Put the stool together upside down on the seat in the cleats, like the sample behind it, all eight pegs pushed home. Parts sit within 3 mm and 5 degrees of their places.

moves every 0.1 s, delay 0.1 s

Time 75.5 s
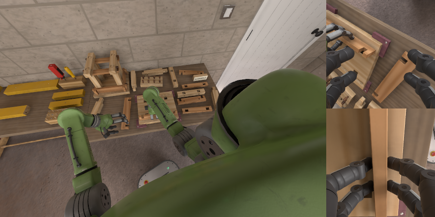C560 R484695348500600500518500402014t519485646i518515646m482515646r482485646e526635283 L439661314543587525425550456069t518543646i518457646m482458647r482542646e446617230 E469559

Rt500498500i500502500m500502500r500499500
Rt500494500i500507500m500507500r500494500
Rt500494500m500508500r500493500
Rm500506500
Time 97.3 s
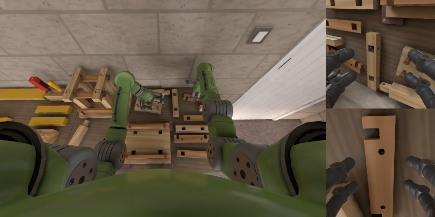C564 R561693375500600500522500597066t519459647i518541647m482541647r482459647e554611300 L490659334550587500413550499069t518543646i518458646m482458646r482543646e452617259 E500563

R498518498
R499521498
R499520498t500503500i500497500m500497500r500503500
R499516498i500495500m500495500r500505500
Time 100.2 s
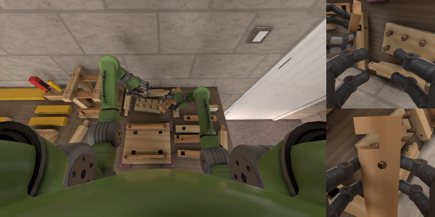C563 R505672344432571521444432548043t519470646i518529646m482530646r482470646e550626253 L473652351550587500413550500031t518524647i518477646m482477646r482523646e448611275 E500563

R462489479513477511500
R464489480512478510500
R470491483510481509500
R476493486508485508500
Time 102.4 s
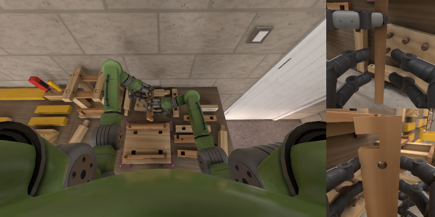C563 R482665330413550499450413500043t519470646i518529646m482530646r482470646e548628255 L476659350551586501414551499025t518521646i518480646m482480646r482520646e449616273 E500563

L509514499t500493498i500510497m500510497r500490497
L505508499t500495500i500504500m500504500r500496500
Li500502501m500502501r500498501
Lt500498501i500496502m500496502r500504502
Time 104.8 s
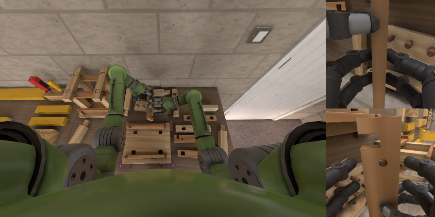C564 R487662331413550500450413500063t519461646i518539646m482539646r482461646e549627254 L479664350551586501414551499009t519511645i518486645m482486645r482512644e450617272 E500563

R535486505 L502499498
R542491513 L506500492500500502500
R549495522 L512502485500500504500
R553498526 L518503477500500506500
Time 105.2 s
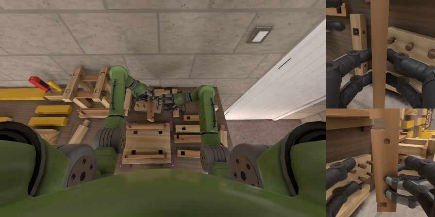C563 R504658336413550500450413500063t519460646i518539646m482539646r482460646e552625259 L481665347548588501412548499009t519511645i518486645m482486645r482512644e451618270 E500563

R553499527 L523504471500500507500
R553499526 L528506462499500509500
R551499525 L530506454499500510500
R544499522 L530506450499500510500
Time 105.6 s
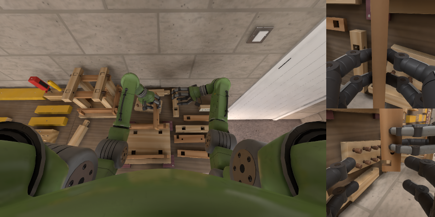C564 R526658347413549499451413500063t519460646i518539646m482539646r482460646e559621274 L492667332536593501407536499009t519511645i518486645m482486645r482512644e454620256 E500563

R534499517 L527506448499501509500
R519499510 L522505445499501507500
R506499503 L516504444499500504500
L510508449499500502500
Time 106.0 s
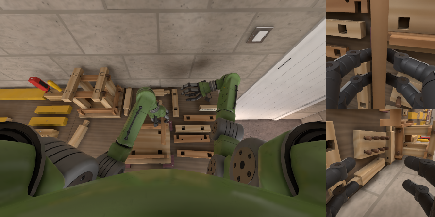C564 R535658352413550499450413500063t519460646i518539646m482539646r482460646e563618281 L501669310526597501403526499009t519511645i518486645m482486645r482512644e449619241 E500563

L507513457499501502500
L504518472
L502519485499500500500
L501513494
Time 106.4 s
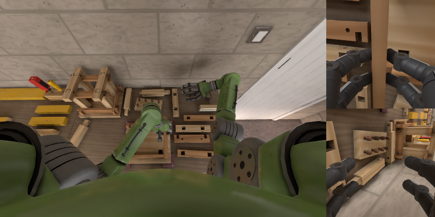C563 R535658353413550499450413500063t519460646i518539646m482539646r482460646e563618281 L503676298524597500403524499009t519511645i518486645m482486645r482512644e444620235 E500563

hold
hold
hold
hold
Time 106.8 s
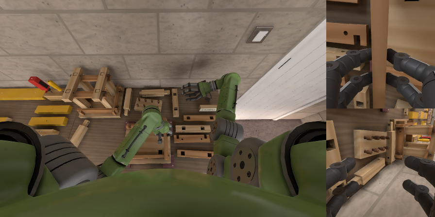C563 R535658353413550499450413500063t519460646i518539646m482539646r482460646e563618281 L503678297524597500403524499009t519511645i518486645m482486645r482512644e444620234 E500563

hold
hold
R499499499 L499499500
R498499499
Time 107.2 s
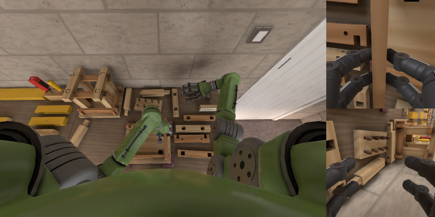C563 R535658353413550499450413500063t519460646i518539646m482539646r482460646e563618281 L503677297524597500403524499009t519511645i518486645m482486645r482512644e444620234 E500563

hold
hold
hold
L499500499
L499502499
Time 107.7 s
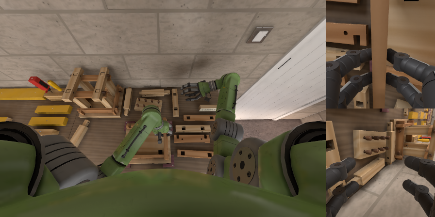C563 R535658353413550499450413500063t519460646i518539646m482539646r482460646e563619281 L503677297524597500403524499009t519511645i518486645m482486645r482512644e444620234 E500563

L498503499500501499500
L498504499
L497503499500501499500
L496503499
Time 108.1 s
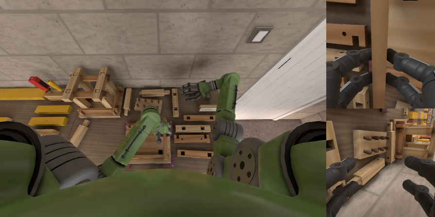C563 R535658353413550499450413500063t519460646i518539646m482539646r482460646e563619281 L502679297525597499403525500009t519511645i518486645m482486645r482512644e444621233 E500563

L495503499
L496503499
L496503499
L496503499
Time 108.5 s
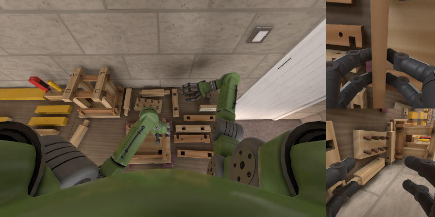C563 R535658353413550499450413500063t519460646i518539646m482539646r482460646e563619281 L501681297525597499403525500009t519511645i518486645m482486645r482512644e444621232 E500563

L497503499500500503500
L500503499500500508500
L502503499500500511500
L503503499500500512500
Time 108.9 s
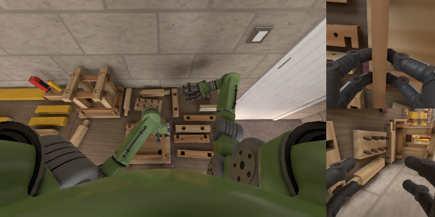C563 R535658353413550499450413500063t519460646i518539646m482539646r482460646e563619281 L501682297517599500401517500009t519511645i518486645m482486645r482511644e444621236 E500563

L503503499499500511500
L503504499499500508500
L502505498500500506500
L502504498500500505500
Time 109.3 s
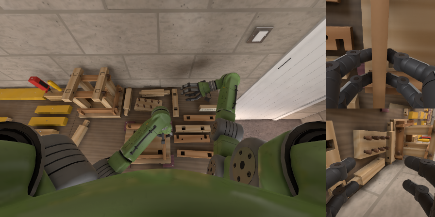C564 R535658352413550499450413500063t519460646i518539646m482539646r482460646e563618280 L502684297504600499400504500009t519511645i518486645m482486645r482511644e448621240 E500563

L502504499500500503500
L501504499
L500505499
L500505499500500500500
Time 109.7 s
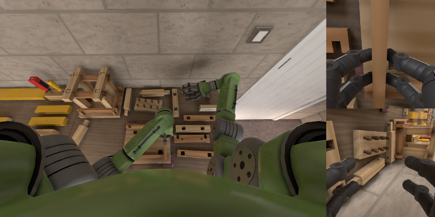C563 R535658353413550499450413500063t519460646i518539646m482539646r482460646e563619281 L502686297501600499400501500009t519511645i518486645m482486645r482512644e449622242 E500563

L500504498
L500502496
R500500499 L500502494
L500502493
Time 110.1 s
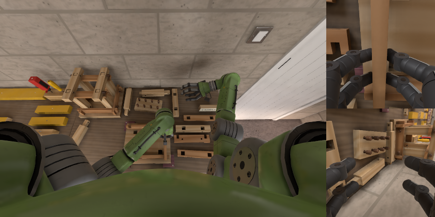C563 R535658353413550499450413500063t519460646i518539646m482539646r482460646e563619281 L503687296501600499400501500009t519511645i518486645m482486645r482512644e448622242 E500563

L500502492
L500503492
hold
L500503498t500475486i500536478
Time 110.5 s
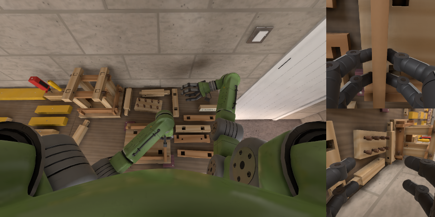C563 R535658353413550499450413500063t519460646i518539646m482539646r482460646e563619281 L503687294501600499400501500009t518511645i518486645m482486645r482512644e447622241 E500563

L499503500
L499503502
L499502502
L500502503
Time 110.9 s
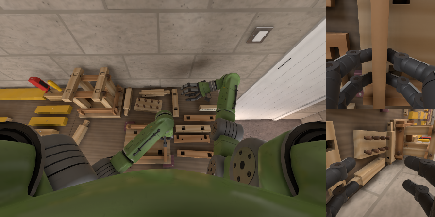C563 R535658352413550499450413500063t519460646i518539646m482539646r482460646e563619281 L503689295501600499400501500009t519511646i518486645m482486645r482512644e448622241 E500563

L500503502
L500504501
L499505499
L499505499
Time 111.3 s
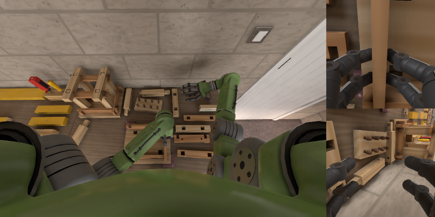C563 R535658353413550499450413500063t519460646i518539646m482539646r482460646e563619281 L503691296501600498400501500009t519511646i518486645m482486645r482512644e448623242 E500563

L499505500
L500505500
L500505499
hold
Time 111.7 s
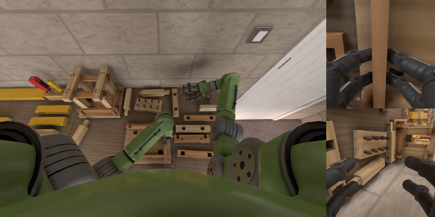C563 R535658353413550499450413500063t519460646i518539646m482539646r482460646e563619281 L503693296501600499400501500009t519511646i518486645m482486645r482512644e448624242 E500563

hold
L499500500
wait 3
Lt500482491i500527486m500526487r500476488
Lt500495498i500509497m500508497r500492497
Lt500501500i500499500m500499500r500501500
Lt500501500i500499500m500499500r500501500
Lt500501500i500499500m500499500r500501500
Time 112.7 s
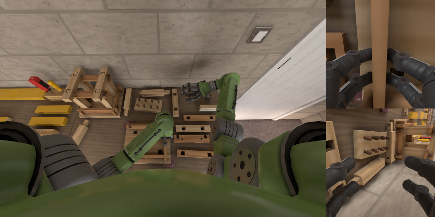C563 R535658353413550499450413500063t519460646i518539646m482539646r482460646e563619281 L503693296501600499400501500013t519513646i518484646m482484646r482513645e448624242 E500563

L500500499t500502500i500499500m500499500r500502500
Lt500508500i500494500m500495500r500506500
Lt500509500i500493500m500493500r500509501
Lt500506500i500495500m500495500r500506501
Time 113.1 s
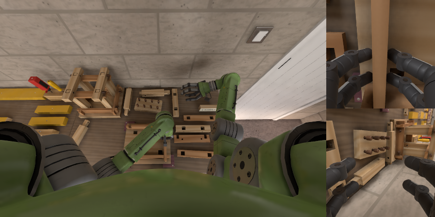C563 R535658352413550499450413500063t519460646i518539646m482539646r482460646e563619280 L503693296501600499400501500022t519518646i518480646m482481646r482517645e448624241 E500563

Li500499500
R501499500501501500500 L499496499t500502501i500499501m500498501r500503501
R507499501502503499500 L499484500
R514499503504506497500 L503473501500496500500t500504500i500496500m500496500r500505500
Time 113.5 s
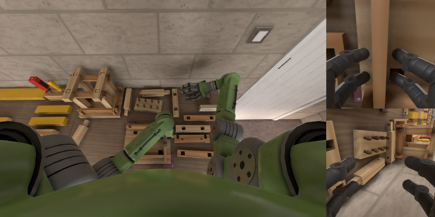C563 R535658353413550501450413500063t519460646i518539646m482539646r482460646e563619280 L503692296501600499400501500030t519523647i518477646m482477646r482523646e448623241 E500563

R521499505505510496500 L513473503500487500500t500509500i500491500m500491500r500509500
R526499506507512495500 L523478505500478501500t500510500i500490500m500490500r500510500
R534499509509516494500 L529485508500473501500i500492500m500492500
R542499512511519492500 L532490509500471500500
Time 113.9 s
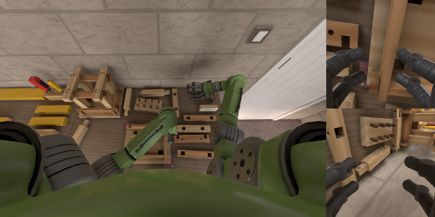C563 R545658356418555518445417500063t519460646i518539646m482539646r482460646e564622274 L509681298501600499402501478048t519532647i518468647m482468647r482532646e454619247 E500563

R549500514513522491500 L533493509500470500500r500502500
R552499515514524490500 L533495508500470500500
R550499514514524490500 L532496508500470500500
R544499512512521491500 L531498509500470500500
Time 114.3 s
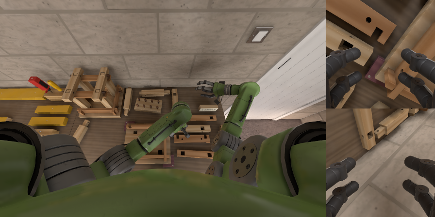C563 R566658363437558551435424505063t519460646i518539646m482539646r482460646e564627265 L523679302500600499421500439052t519534647i518466646m482466647r482534646e464615255 E500563

R536499510510517492500 L532500509501470499500
R528500508508514494500 L532502509501470499500
R521500507507511496500 L532503509500470499500
R515500505505508497500 L531505508500470500500
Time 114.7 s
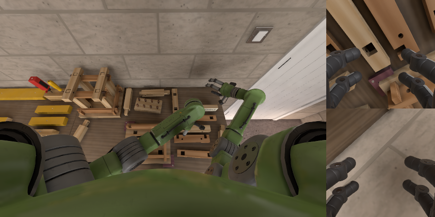C563 R582658368456555572430430511063t519460646i518539646m482539646r482460646e563630262 L537680306500600500454500411052t519534647i518466646m482466647r482534646e476612262 E500563

R508499502503505498500 L530509508501471500500
R501499500501502499500 L527513507501474499500
L519517505501481499500
L511519503501488499500
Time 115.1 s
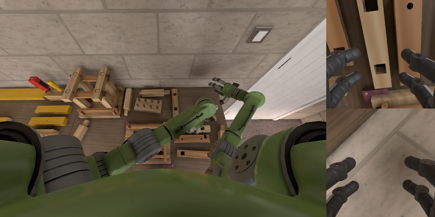C563 R585658370462553576429431513063t519460646i518539646m482539646r482460646e562630261 L549684310500600500492500400052t519534647i518466646m482466647r482534646e486610268 E500563

L504513500500495499500
hold
hold
hold
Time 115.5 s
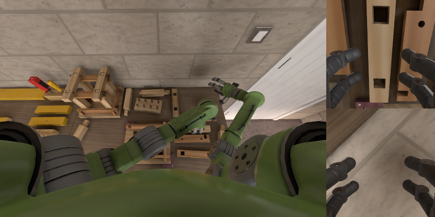C563 R585658370462553576429431513063t519460646i518539646m482539646r482460646e562630261 L551689310500600500499500400052t519534647i518466646m482466647r482534646e488611269 E500563

L499509499
L499519500501499500500
L499523500
L499521499500500500500t500498500i500502500m500502500r500498500
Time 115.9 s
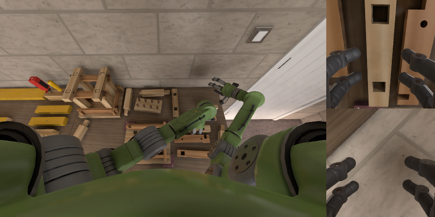C563 R585658370462553576429431513063t519460646i518539646m482539646r482460646e562630261 L551694310500600500500500400052t519534647i518466646m482466647r482534646e489613269 E500563

L499518499t500496499i500505499m500505499r500495499
L499513499t500499500i500502500m500502500r500498500
L499506499
hold
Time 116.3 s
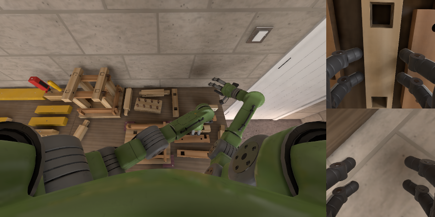C563 R585658370462553576429431513063t519460646i518539646m482539646r482460646e562630261 L551701310499600500500500400047t519532647i518468646m482468646r482531646e490615270 E500563

hold
Lt500497500i500502500m500503500r500498500
Lt500491500i500508500m500508500r500492500
Lt500497499i500504499m500504499r500496499
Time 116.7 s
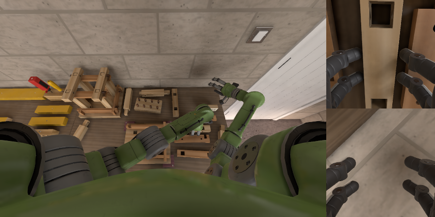C563 R585658370462553576429431513063t519460646i518539646m482539646r482460646e562630261 L551701310500600500500500400043t519529647i518470646m482470647r482530646e490615270 E500563

L499500499t500488496i500518495m500518495r500482495
Lt500478492i500531488m500531488r500469488
Lt500471488i500539481m500540481r500460481
L500498500i500538482r500461482
L501497502r500462482
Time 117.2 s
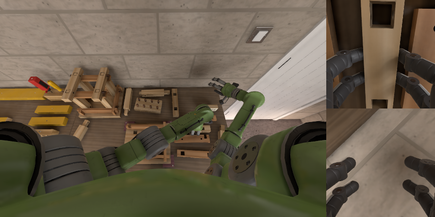C563 R585658370462553576429431513063t519460646i518539646m482539646r482460646e562630261 L551701310500600500500500400035t519525646i518474645m482474646r482525645e490615270 E500563

L503495505t500474489
L504496508
L505498510
L504500509
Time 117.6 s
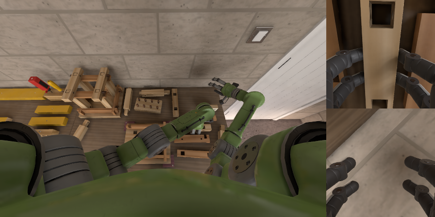C563 R585658370462553576429431513063t519460646i518539646m482539646r482460646e562630261 L553700313500600500500500400035t519525646i518474645m482474646r482525645e493614273 E500563

L503501507
hold
L500499500
hold
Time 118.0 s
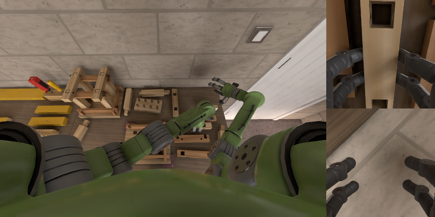C564 R585658370462553576429431513063t519460646i518539646m482539646r482460646e562630261 L554701316500600500500500400035t519525646i518474645m482474646r482525645e494613274 E500563

hold
L499500499t500486495i500521493m500521493r500480493
Lt500499500i500501500m500501500r500499500
Lt500501500i500499500m500499500r500501500
Lt500501500i500499500m500499500r500501500
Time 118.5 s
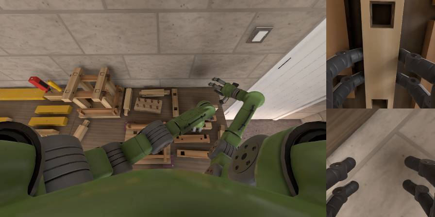C563 R585658370462553576429431513063t519460646i518539646m482539646r482460646e562630261 L554701316500600500500500400040t519527646i518472646m482472646r482528646e494613274 E500563

L499499499t500501500i500499500m500499500r500501500
Lt500502500i500498500m500498500r500502500
Lt500504500i500496500m500496500r500503500
Lt500503500i500497500m500497500
Lt500502500r500503500
Lt500502500m500498500
L499493499t500503501i500498501m500498501r500503501
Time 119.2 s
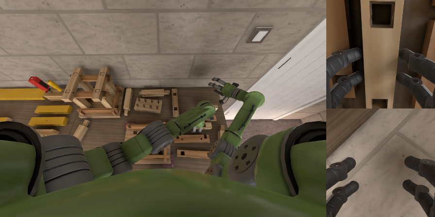C563 R585658370462553576429431513063t519460646i518539646m482539646r482460646e562630261 L554701316500600500500500400047t519531646i518468646m482468646r482531646e494613274 E500563

L499481499r500503501
L498471497t500506500i500494500m500494500r500506500
L495467493t500507500i500492500m500493500r500508500e490496492
Re501500501 L487473484e482500485
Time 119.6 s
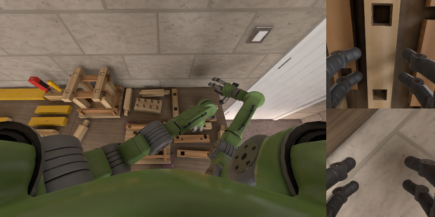C564 R585658370462553576429431512063t519460646i518539646m482539646r482460646e562630261 L554693315500600500500500400056t519537647i518464646m482464647r482536646e491611272 E500563

L475484470i500496500
L467493460
L465499456m500499500
L470506462500499501500
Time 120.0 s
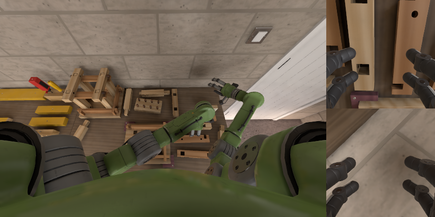C563 R585659370462553576429431512063t519460646i518539646m482539646r482460646e562631261 L544687303501600500500500400065t519541647i518459646m482460647r482541647e477614260 E500563

R500499499 L479516474
L488517486
hold
L499502498
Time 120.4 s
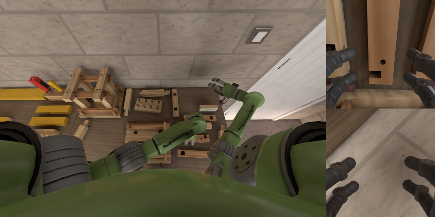C563 R585659370462553576429431512063t519460646i518539646m482539646r482460646e562631261 L537692294500600501501501400066t519541647i518459646m482459647r482541647e471616256 E500563

hold
hold
hold
L499509499
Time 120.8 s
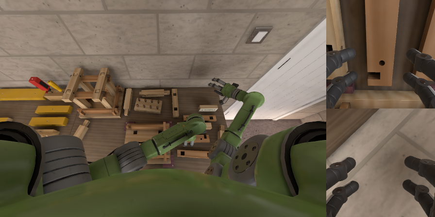C563 R585659370462553576429431513063t519460646i518539646m482539646r482460646e562631261 L537692293500600500501500400066t519541647i518459646m482459647r482541647e471616256 E500563

L499520499
L499524499
L499521500500500499500t500497500i500503500m500503500r500497500
L499517499i500505500m500505500r500495500
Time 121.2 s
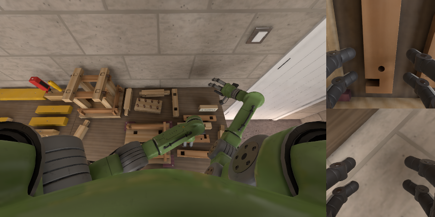C563 R585659370462553576429431513063t519460646i518539646m482539646r482460646e562631261 L537700293499600500501500400065t519541647i518459646m482459647r482541647e472619256 E500563

L499513499t500489499i500516498m500516498r500484498
L499507499t500496500i500504500m500504500r500496500
Lt500493500i500505500m500505500r500495500
Li500498501m500499501r500501501
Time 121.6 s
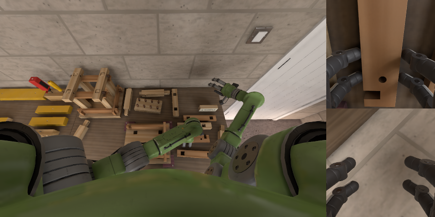C563 R585659370462553576429431513063t519460646i518539646m482539646r482460646e562631261 L537705293500600500501500400049t519533646i518468646m482468646r482533646e473621257 E500563

Lt500495500
Lt500492498i500513498m500513497r500488498
Lt500482494i500530490m500530490r500472491
Lt500472489i500543481m500543481r500459482
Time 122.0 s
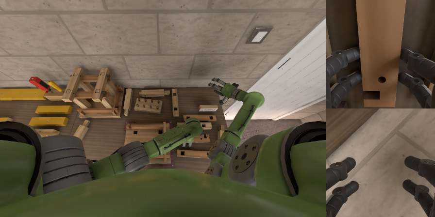C563 R585659370462553576429431513063t519460646i518539646m482539646r482460646e562631261 L537705293500600500500500400045t519530647i518468647m482469646r482531646e472621257 E500563

L499497499t500471488i500542481r500459482
L499487499t499472489i500541482
L499475500m500540482r500460483
L497466503498496498500i500540483m500540483
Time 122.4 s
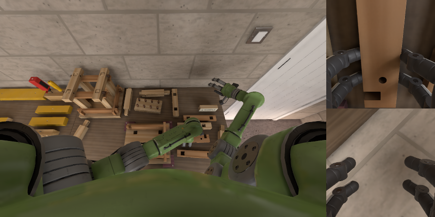C563 R585659370462553576429431513063t519460646i518539646m482539646r482460646e562631261 L537702293500600500501500400043t519529646i518470646m482470646r482530646e471619256 E500563

L495463507495491495500r500461484
L492470514491485491500
R498499499t500503500i500497500m500497500r500503500 L489478519488481489500
R492498497498498499500t500508500i500492500m500492500r500508500 L488484521487478488500e487502506
